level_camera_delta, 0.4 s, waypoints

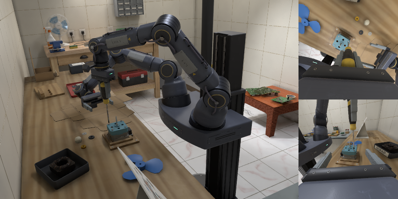R -273 509 1183, 62 7 -78, -78 0 -63, 110. L -222 408 1077, 0 100 0, -76 0 65, 29. Base. Camera 640, -2 38 92, 100 5 0

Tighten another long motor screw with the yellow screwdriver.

R500500500 L500509499500489501471 B500500500
